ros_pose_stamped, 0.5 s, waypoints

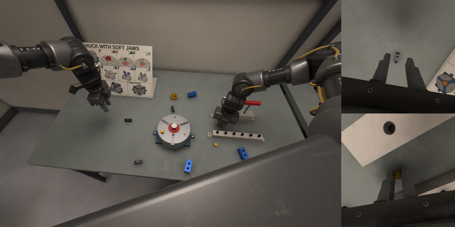R 405 -397 837, 0 0 -100, -62 -78 0, 15. L 602 150 972, 0 0 -100, 96 -29 0, 31. Base. Head -17 56. Camera 118 -21 1511, 54 -17 -82, -30 -96 0
right_pose: {position: {x: 0.4051, y: -0.3974, z: 0.8365}, orientation: {x: -0.944, y: 0.330, z: 0.001, w: 0.001}}
right_gripper: {position: 0.0146}
left_pose: {position: {x: 0.6020, y: 0.1504, z: 0.9721}, orientation: {x: -0.804, y: -0.595, z: 0.000, w: 0.002}}
left_gripper: {position: 0.0305}
base: {forward: 0.0000, left: 0.0000, turn_left: 0.000}
head: {pan: -0.301, tilt: 0.970}

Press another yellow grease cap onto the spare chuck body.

right_pose: {position: {x: 0.3881, y: -0.2293, z: 0.9331}, orientation: {x: -0.944, y: 0.330, z: 0.000, w: 0.002}}
right_gripper: {position: 0.0003}
left_pose: {position: {x: 0.6021, y: 0.1503, z: 0.9720}, orientation: {x: -0.804, y: -0.595, z: 0.000, w: 0.002}}
